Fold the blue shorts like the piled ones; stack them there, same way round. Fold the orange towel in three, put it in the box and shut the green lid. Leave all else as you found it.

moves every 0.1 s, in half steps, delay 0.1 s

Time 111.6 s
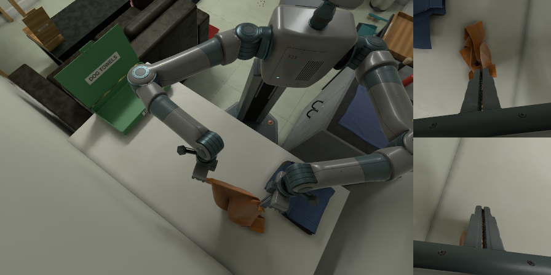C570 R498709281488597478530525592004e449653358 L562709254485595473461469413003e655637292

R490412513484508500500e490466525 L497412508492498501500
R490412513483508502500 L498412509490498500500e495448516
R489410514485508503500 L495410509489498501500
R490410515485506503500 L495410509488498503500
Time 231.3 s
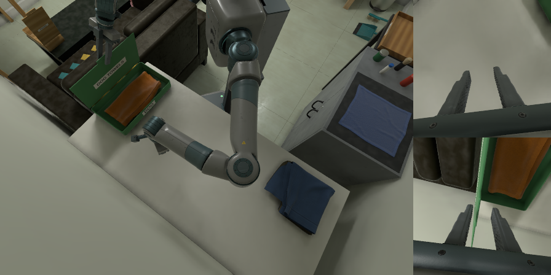C570 R380702418462587469581515443037e402653524 L451735320490599503458493591046e533658280

R548520472507500508500
R545522472507500508500
R544522474507500508500
R540522476505500509500
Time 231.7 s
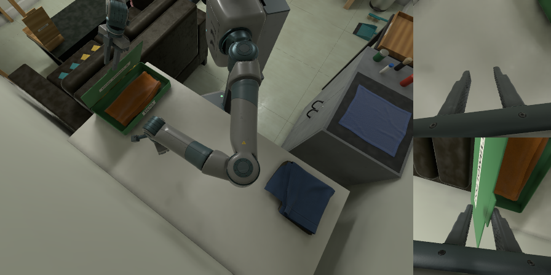C570 R388705413458586473580521444037e401654515 L451735320490599503458493591046e533658280

R536520480504500508500
R530516485503500505500e497504465
R520512491e500500472
R511504496502500501500
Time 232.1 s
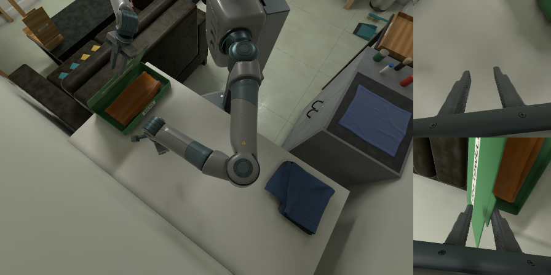C570 R394709409454585475579527444037e400655507 L451735320490599503458493591046e533658280

hold
R503498502
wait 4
R502500504
hold
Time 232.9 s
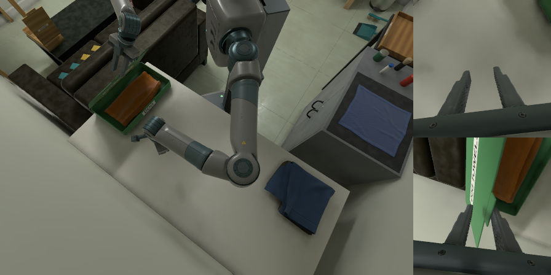C570 R395710408453585476579527445037e400654506 L451735320490599503458493591046e533658280

hold
R510506497502500504500
R520514491503500505500
R533526481507498508500
R540534476505500509500
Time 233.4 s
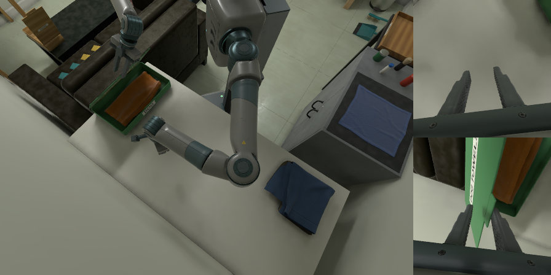C570 R397712407452584477578529445037e400655504 L451735320490599503458493591046e533658280

R544540474507500511500
R544544474507500511500
R541546477507500511500
R540550478507500511500
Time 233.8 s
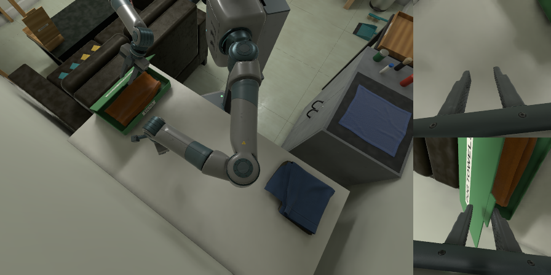C570 R404719403447582480576536446037e400658493 L451735320490599503458493591046e533658280

R537552479507500511500
R536554477508500512500e514530432
R535556479508500512500e516516428
R533556481508500512500e517502427
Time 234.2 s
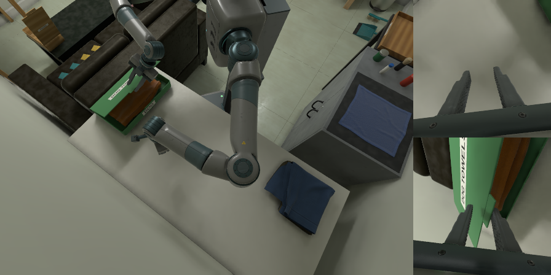C570 R410728398442580484574543448037e402664482 L451735320490599503458493591046e533658280

R531558484507500511500e519504431
R530560485507500511500e520498429
R526562487507500511500e525498427
R523562490508498512500
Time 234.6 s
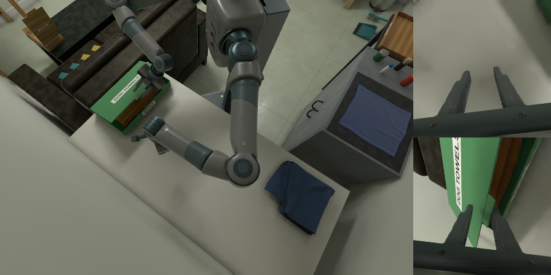C570 R415738395437576487571550450037e405665470 L451735320490599503458493591046e533658280

R520564491508498512500
R519564492507500511500
R515562494505500509500
R511556496505500509500
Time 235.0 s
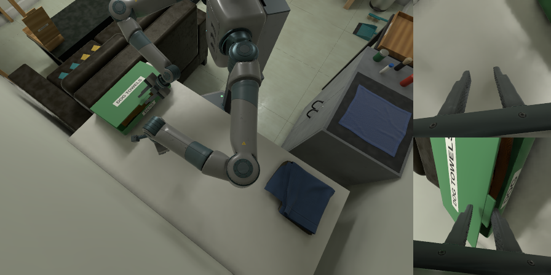C570 R418749393432573490567557453037e410668459 L451735320490599503458493591046e533658280

R508546499505500507500
R506536499505500507500
R504528501
R504526501503500505500
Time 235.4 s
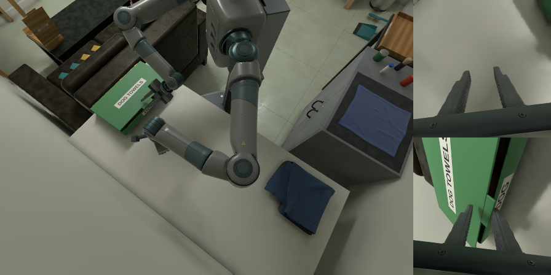C570 R419757392429570493565561455037e413675454 L451735320490599503458493591046e533658280

R503524502
R503524502502500504500
R503522502502500504500
R503520502
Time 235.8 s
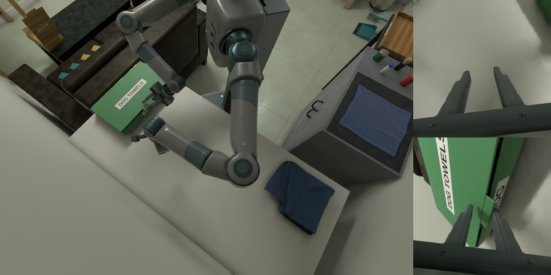C570 R419761392427568494563563455037e415678452 L451735320490599503458493591046e533658280

hold
R502506501502500501500
hold
hold
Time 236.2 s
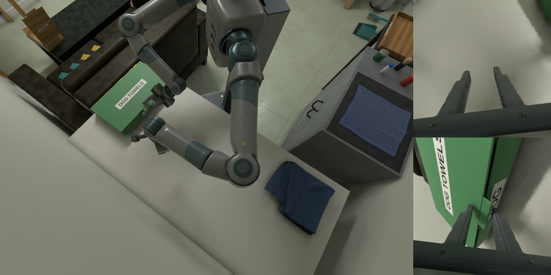C570 R419763392426567494562565456037e416680451 L451735320490599503458493591046e533658280

hold
R502504501
R502508501
R500512503
R500512503
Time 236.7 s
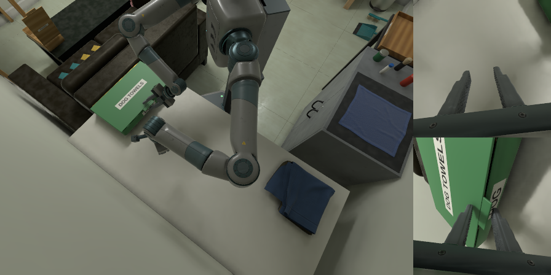C570 R419764392426567495562565456037e417681451 L451735320490599503458493591046e533658280

R500512503
R500512503
hold
hold
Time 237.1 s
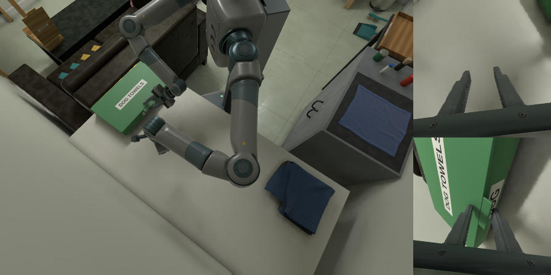C570 R419765392426567495562565456038e417682451 L451735320490599503458493591046e533658280

hold
R503502502
R508494503
R517482504
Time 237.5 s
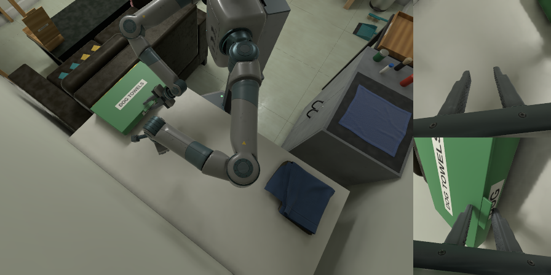C570 R419765392425566495561566456038e417682450 L451735320490599503458493591046e533658280

R529470505e501484493
R542458505e504480485
R549452506
R549456506
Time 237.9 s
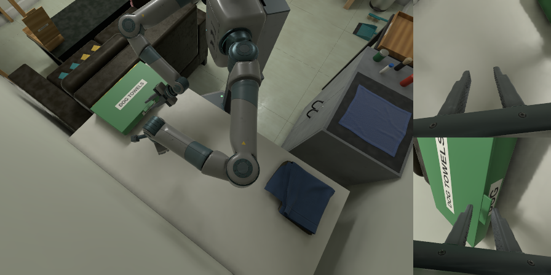C570 R424760393426567494562565456037e417680450 L451735320490599503458493591046e533658280

R540462504e509478476
R525476504e506476479
R513486503500500500500
hold
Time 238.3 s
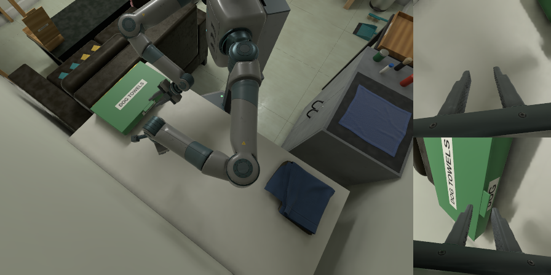C570 R430755393426567494563565456037e418677446 L451735320490599503458493591046e533658280

hold
hold
R508482503498502493540 L502498504500500500540
R513462506495504483540e483458515 L502498504500500500540
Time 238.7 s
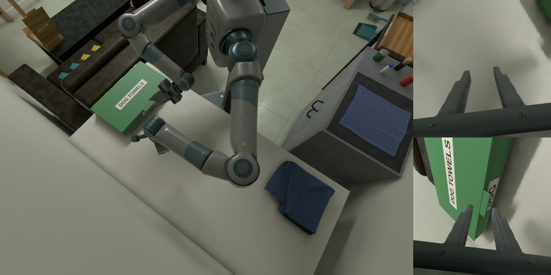C570 R430755393426568494563565456042e419676445 L451735320490599503458493591046e533658280

R521440509494508472540e473430524 L502498504500500500540
R525424510492510465540e467402532 L500498503500500500540
R530414511490512461540e469400539 L502498501500500500534
R530410511491512460515e467412548
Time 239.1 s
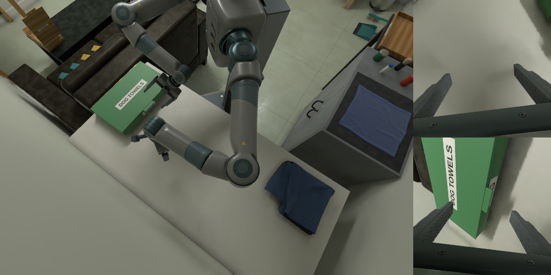C570 R433745394437578494570553451122e415666449 L451735320490599503458493591128e533658280

R528412510491512463500
R528422510492512465500
R522434507492510471500
R518450507495508478500
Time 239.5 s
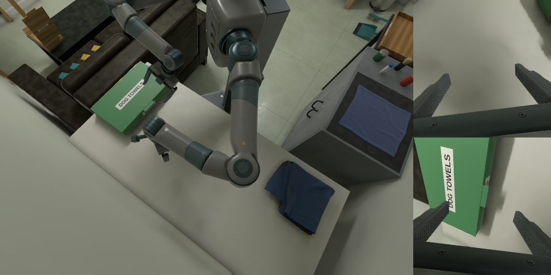C570 R438731395455589494575534444128e410654457 L451735320490599503458493591128e533658280

R512470504498504486500
hold
hold
hold
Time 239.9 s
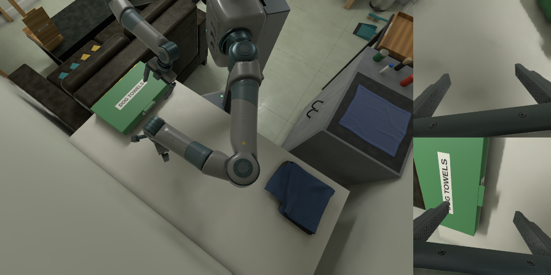C570 R440726395462592494577527442128e408652461 L451735320490599503458493591128e533658280

hold
hold
hold
hold
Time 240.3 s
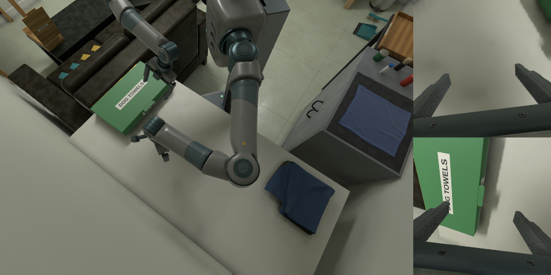C570 R439726395462592494577527442128e408652461 L451735320490599503458493591128e533658280

hold
hold
hold
hold
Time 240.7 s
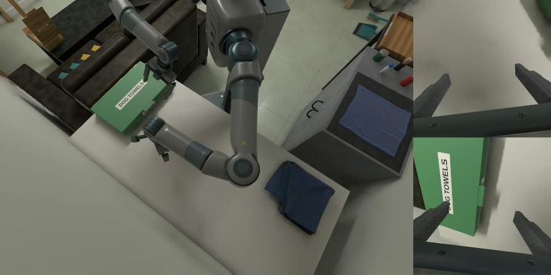C570 R439726396462592494577527442128e408652461 L451735320490599503458493591128e533658280

done
